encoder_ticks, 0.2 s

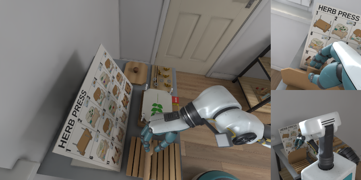R joints 35 19 79 29 -65 19, 651 -325 179, 22 38 -90, 95 -27 12, 14, tips 15 33 125, 24 62 125, 6 61 126, -10 41 66, -22 39 60. Torso joints 400. Base. Camera 746 -232 608, -11 -58 -80, -99 9 8
2449,2266,2946,2379,1304,2263,14,15,33,125,24,62,125,6,61,126,-10,41,66,-22,39,60,400,0,0,2048

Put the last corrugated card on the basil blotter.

2447,2265,2942,2378,1310,2262,14,15,33,125,23,62,125,6,61,126,-10,41,65,-21,39,59,400,0,0,2048
